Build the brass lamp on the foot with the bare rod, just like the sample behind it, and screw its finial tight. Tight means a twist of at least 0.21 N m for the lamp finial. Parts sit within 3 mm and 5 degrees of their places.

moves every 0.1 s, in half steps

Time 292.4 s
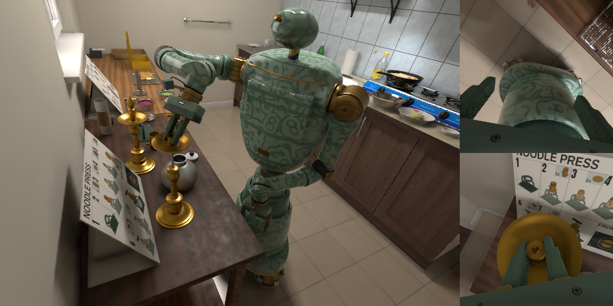C534 R463595401467578447416500554021e442559491 L546716432500600500420500560110e612649457

hold
R501500503
R502508501
R503514502
R503514502
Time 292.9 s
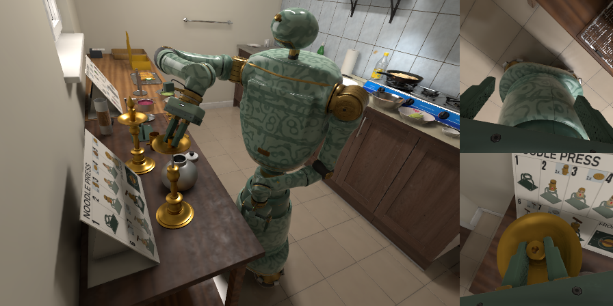C534 R463598401467578447416500554021e442560491 L546716432500600500420500560110e612649457

R502512501
R501512503
R501508503
hold
R503498502
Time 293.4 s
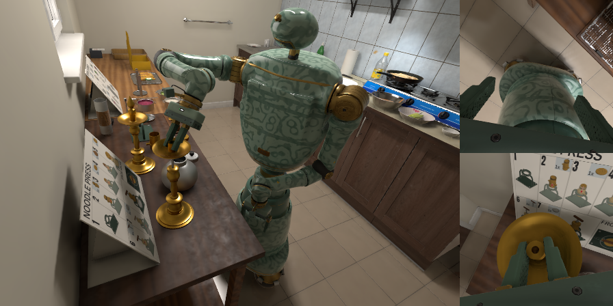C534 R463601401466578447416500554021e442562491 L546716432500600500420500560110e612649457

hold
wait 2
R502502501
R502510501
R501514503
R501512503
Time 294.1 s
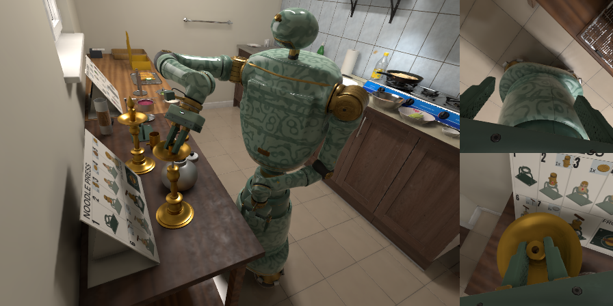C534 R463603401466578447416500554021e442564491 L546716432500600500420500560110e612649457

hold
hold
hold
R503514502
R503534502
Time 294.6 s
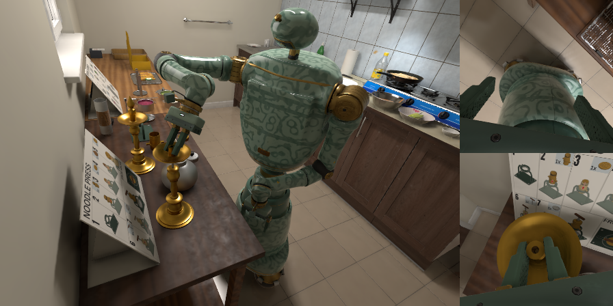C534 R463606401466578447416500554021e442565491 L546716432500600500420500560110e612649457

R502538504
R502526504
R502518504
R502512504
R502504504
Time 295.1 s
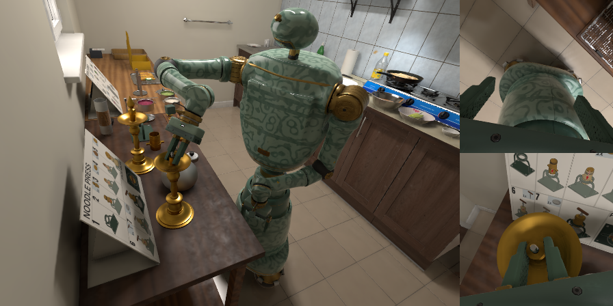C534 R463614401466578447416500554021e441570491 L546716432500600500420500560110e612649457

R501500503500500500519
hold
hold
hold
hold
hold
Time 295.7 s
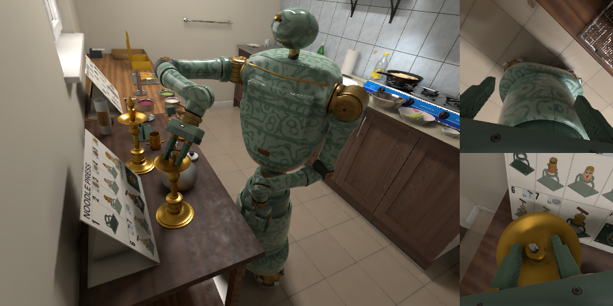C534 R463614402466578447416500554040e441570491 L546716432500600500420500560110e612649457

R511478516
R520458529500500500515
R522450532
R518458528
R511474516
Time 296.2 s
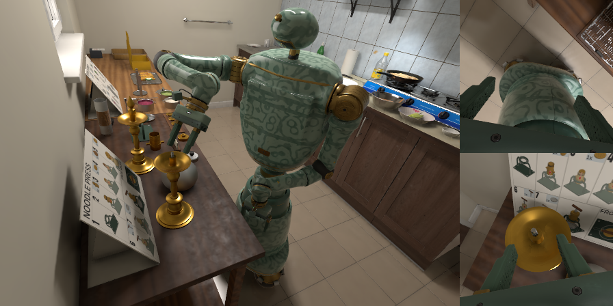C534 R467605408466578447416501554055e441564494 L546716432500600500420500560110e612649457

hold
hold
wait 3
B498497503
B494491509
B489484515
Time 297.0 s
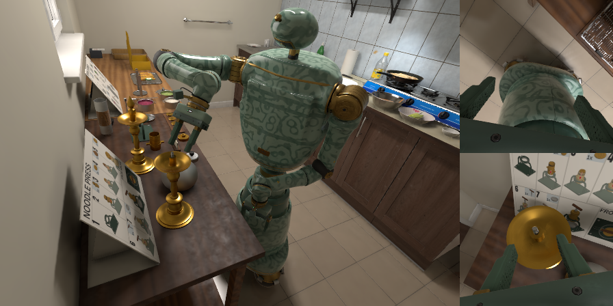C534 R468605408467578447415500553055e440563494 L546716433500600500419500559110e612649459

B485477521
B481472526
B479467531
B477463534
B475461536
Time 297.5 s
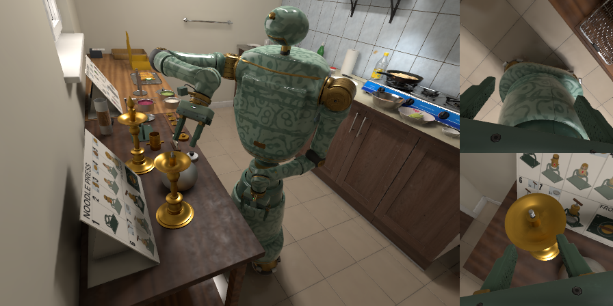C534 R470604416472578444410500544055e434563499 L546716449500600500414500551110e609649481

B473460538
B474460538
B475461536
B477464533
B479467530
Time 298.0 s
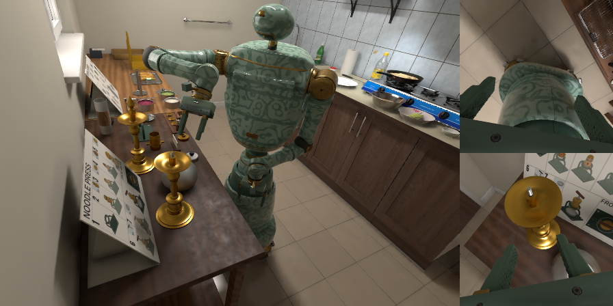C534 R473605425479578441406500533055e427563503 L544716467500600500408500540110e602649509

B482472526
B485478520
B490485514
B495492508
hold
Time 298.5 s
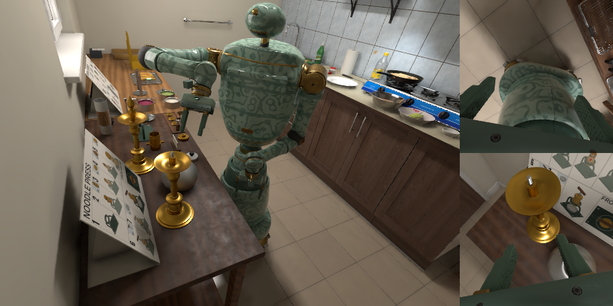C534 R474604432484578439403501526055e422563505 L541716478500600500406500533110e597649522

hold
hold
hold
R472484515501504498500
R442470530505510496500
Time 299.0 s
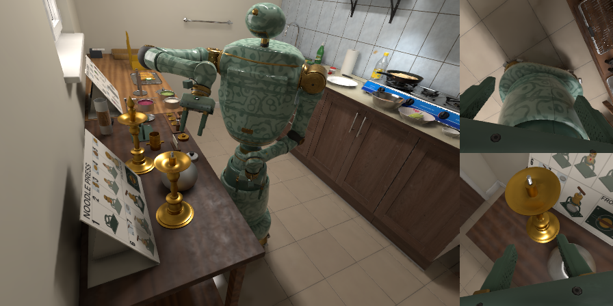C534 R472603432484578440404501527055e421563507 L541716478500600500406500533110e597649522

R420458542508514495500
R415456546508516495500
R411454546508516495500
R411454546509516494500
R410452548509516494500
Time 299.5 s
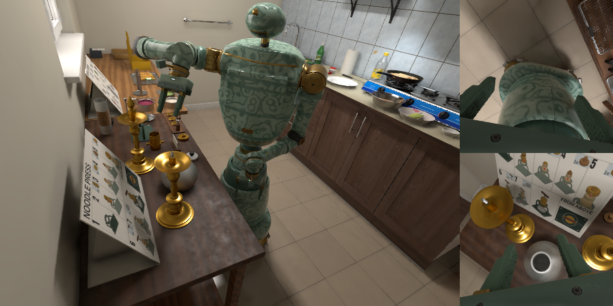C534 R450592443480582447408504539055e411558525 L541716478500600500406500533110e597649522

R410452548508516495500
R410454548508516495500
R410456548509516494500
R407462548509518494500
R404472549509518494500
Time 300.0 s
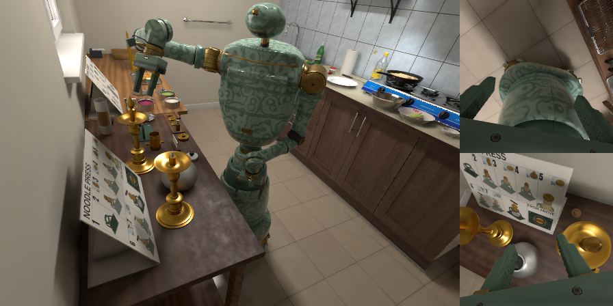C534 R428581455479586454414506551055e407557542 L541716478500600500406500533110e597649522

R403492551510518495500
R403510551510518495500
R409532550510520495500
R414548548509518494500
R419562544508518495500
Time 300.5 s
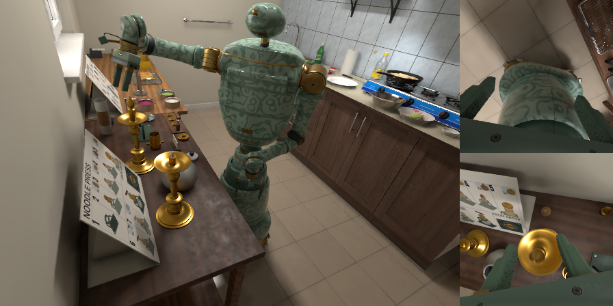C534 R401585468477591466425506566055e405562554 L541716478500600500406500533110e597649522

R423570542508516495500
R428572540508516495500
R428572540508516495500
R428572540508516495500
R428572540508516495500
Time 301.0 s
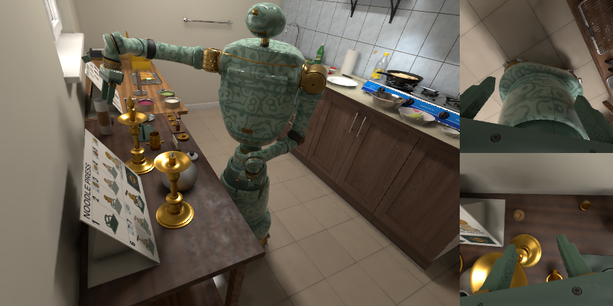C534 R381604479478595476436504576055e405568562 L541716478500600500406500533110e597649522

R429570539506516494500
R428572540505516496500
R428572540507516497500
R429572539508514495500
R433574536508514495500
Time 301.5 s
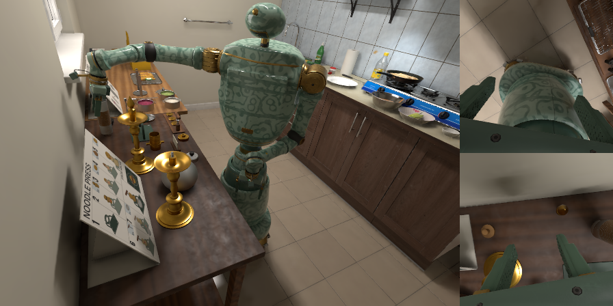C534 R362624489480597486447502585055e405571562 L541716478500600500406500533110e597649522

R438576532505514496500
R454576526503510499500
R468574518502504501500e497510477
R480574509500502500500
R487572506
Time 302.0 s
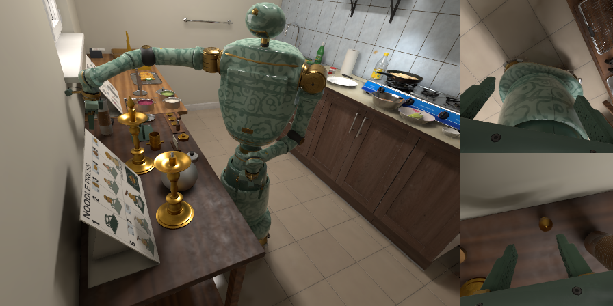C534 R350644495482598490454500589055e404575556 L541716478500600500406500533110e597649522

R492574505
R492566502
R493560500
R492552502
R496530502
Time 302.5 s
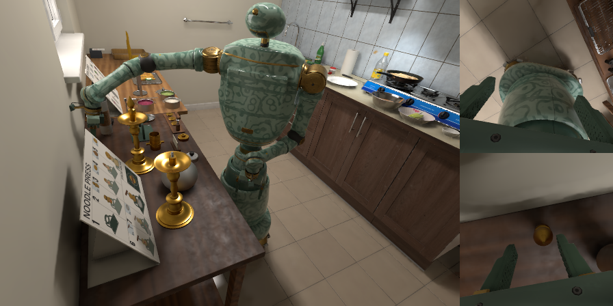C534 R348660496482598490454500589055e405581550 L541716478500600500406500533110e597649522

R500510500
hold
hold
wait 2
R500498500
R499498497
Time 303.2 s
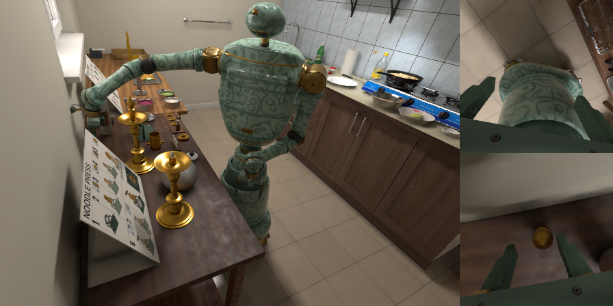C534 R347663496482598490454501589055e405582549 L541716478500600500406500533110e597649522

hold
hold
R502500501
hold
R498510503
R495530509
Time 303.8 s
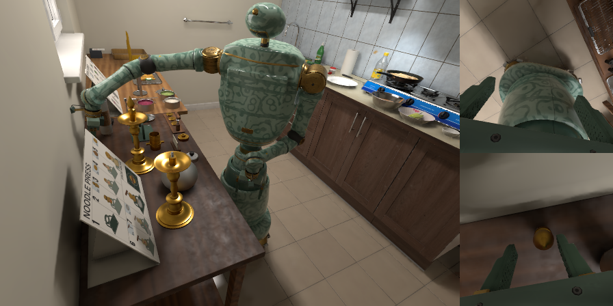C534 R347664496482598490454501589055e405582549 L541716478500600500406500533110e597649522

R494542510
R493540507
R492532505502500501500
R493526503
R496518502
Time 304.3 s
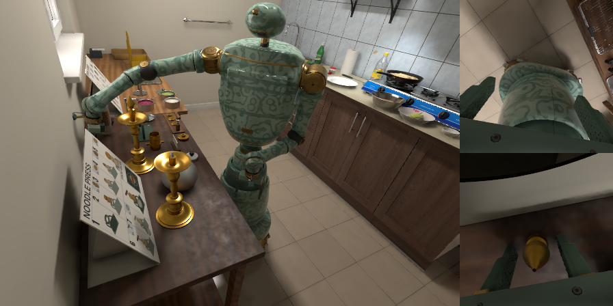C534 R345673498482598491454500589055e407589543 L541716478500600500406500533110e597649522

R497508501
hold
R500500500
hold
R502500501500500500463
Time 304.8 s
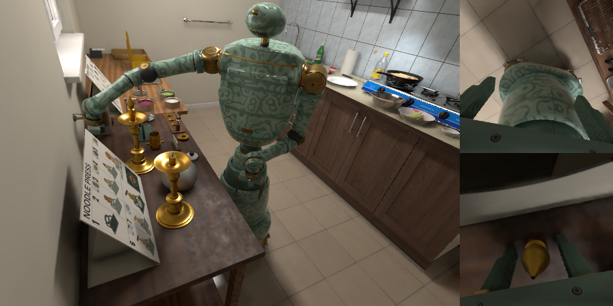C534 R345675498481598491454500589056e407590542 L541716478500600500406500533110e597649522

hold
hold
hold
hold
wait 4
R504476500
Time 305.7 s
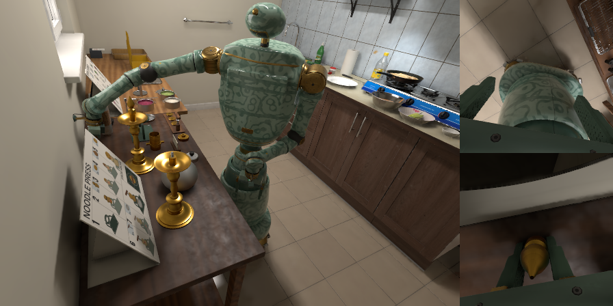C534 R345675498482598491454500589029e407590542 L541716478500600500406500533110e597649522

R510452499
R513438498
R515436498
R513438498
R511438497
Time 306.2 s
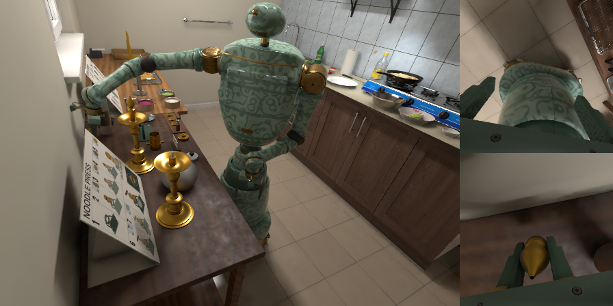C534 R348661497481598491454500589029e405581552 L541716478500600500406500533110e597649522

R509436496
R510430495
R511422493e497470517
R511420493
R511424493
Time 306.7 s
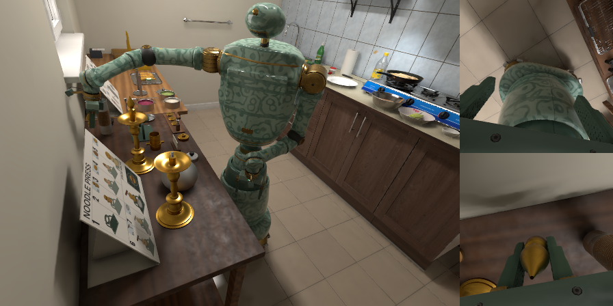C534 R351641496481598490454500589029e404574558 L541716478500600500406500533110e597649522

R510436495
R507460497
R502482497
hold
hold
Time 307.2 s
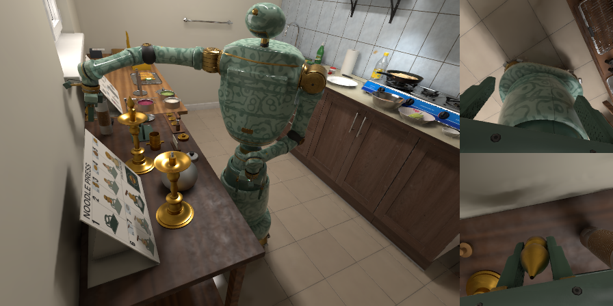C534 R352634495482598491454500589029e404572559 L541716478500600500406500533110e597649522

hold
R502492501 L500494500
R502482501e501492503 L500484500e500486500
R502470501e502482504 L500474500e500474500
R502462501e503470502 L502466501e500464500
R502456501499500502500e503468502 L503458499e499460502
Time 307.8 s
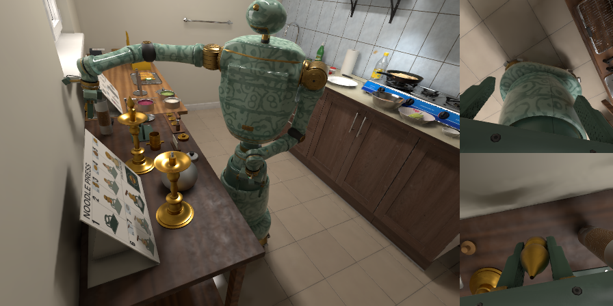C534 R352630496482598490454500589029e405569559 L541712478500600500406500533110e597645522

R500446500e503464502 L501448498e499456506
R501444503e504462500 L500448500e499456506
R502448501e503460499 L500450500e500458504
R502456501e504464498 L500458500e499458502
R501454498e504464498 L500456500e499458502
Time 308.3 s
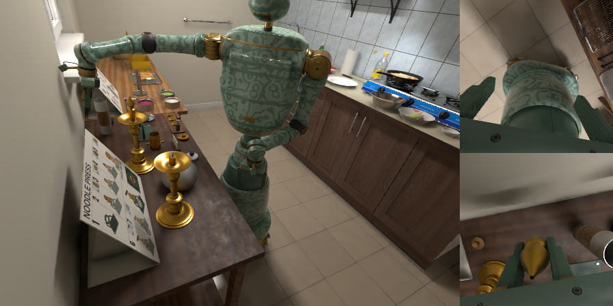C534 R352617496481598490454500589029e406559559 L541699478500600500406500533110e596634523

R500456500e504462498 L500458500e502458501
R502454501e504462498 L501456503e501458503
R502458501e504462498 L502460501e502458501
R502456501e504462498 L502458501e501458503
R500456500e504464498 L500460500e500458500
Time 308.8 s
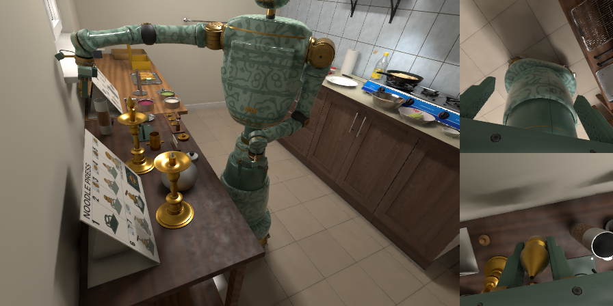C534 R352605496481598490454500589029e406549559 L541687478500600500406500533110e596622523

R500454500e502462497 L500456500e499458502
R502456501e502462497 L500458500e500458500
R503456499e504462498 L502458501e501458503
R502458501e502464497 L502460501e502458501
R502458501e502464497 L502460501e500458500
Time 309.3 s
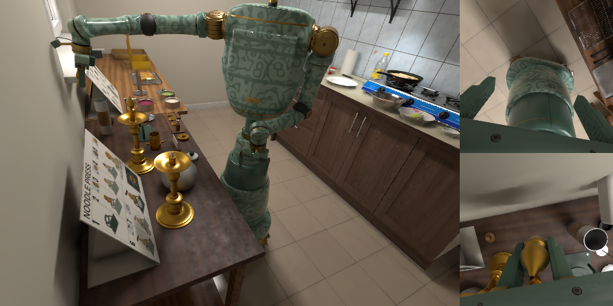C534 R352595495481598490454500589029e407540558 L541677478500600500406500533110e596611524

R500458500e502462497 L500460500e500458500
R500456500e502462497 L500456500e499458502
R503456499e502464497 L502456501e499458502
R503456499e502464497 L502460501e502458501
R502456501e502464497 L502460501e500458500
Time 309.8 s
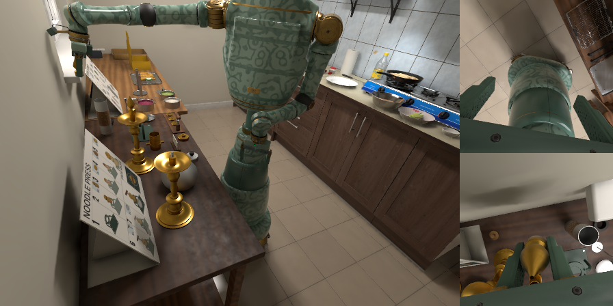C534 R352585495481598490454500589029e408530557 L541666478500600500406500533110e596600524

R501456503e502464497 L500458500e500458500
R502462501e502466497 L499462502e501458498
R501470498500500500500e503470495 L502472501e501460494
R501480498 L502482501e502472497
hold
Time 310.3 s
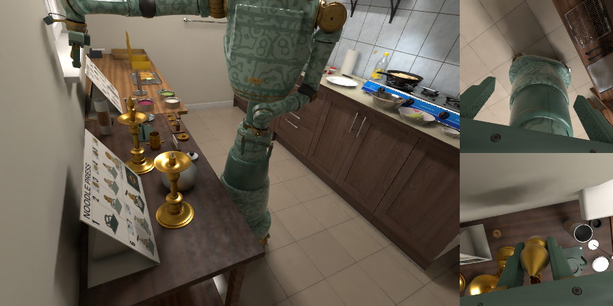C534 R352575495482598490454500589029e408522556 L541657478500600500406500533110e596590523

hold
R501496503
hold
hold
hold
B501501500
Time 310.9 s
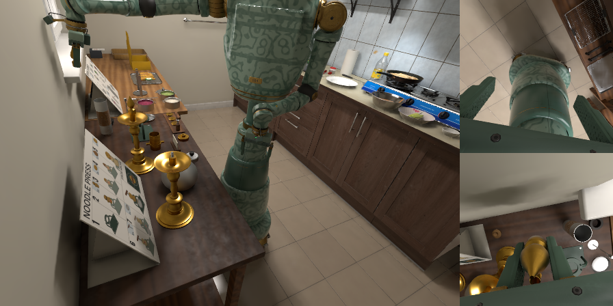C534 R352575495481598490454500589029e408522557 L541657478500600500406500533110e596590523

B504504500
B508508500
B512512500
B515515500
B518518500
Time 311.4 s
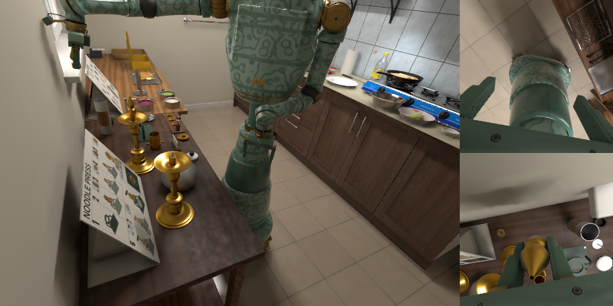C534 R355575489481598490454500589029e411522551 L544657472500600500406500533110e599590517

B520521500
B523524500
B526526500
B528528500
B530530500
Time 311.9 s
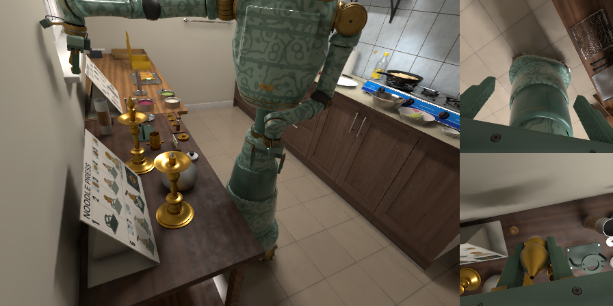C534 R362575473481598490454500589029e419522535 L552657456500600500406500533110e607590501

B532532500
B533534500
B534535500
B534535500
B535535500
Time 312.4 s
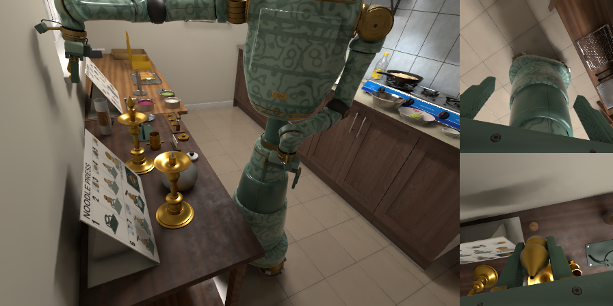C534 R374575451481598490454500589029e430522512 L563657434500600500406500533110e618590479

B535535500
B534535500
B534534500
B533533500
B531532500
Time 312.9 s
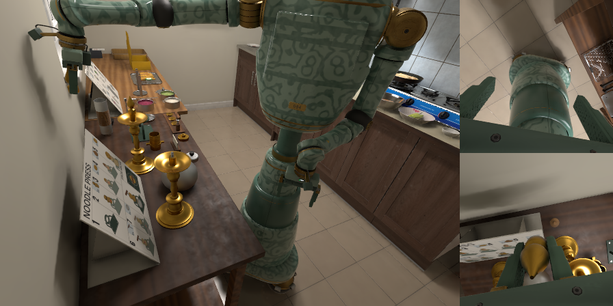C534 R385575428481598490454500589029e441522489 L574657411500600500406500533110e629590456

B529530500
B528528500
B526526500
B523523500
B520520500
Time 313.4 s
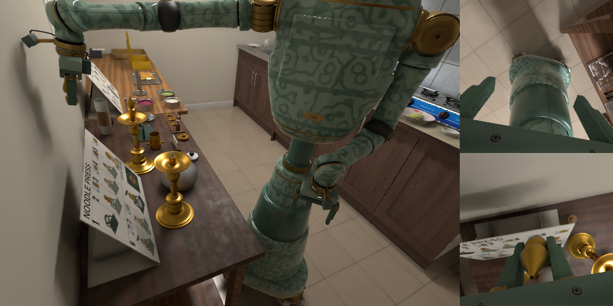C534 R394575410481598490454500589029e450522471 L583657392500600500406500533110e638590438

B517518500
B514515500
B511511500
B508507500
B504504500
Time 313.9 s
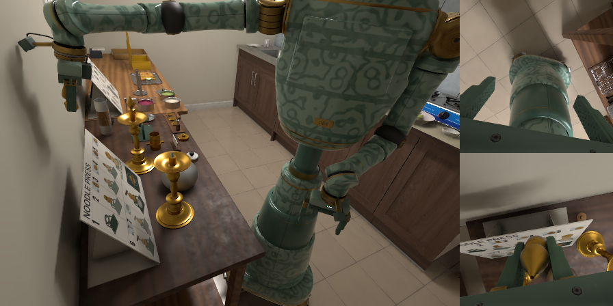C534 R398575401481598490454500589029e454522462 L588657384500600500406500533110e642590429

hold
hold
hold
hold
L501500498
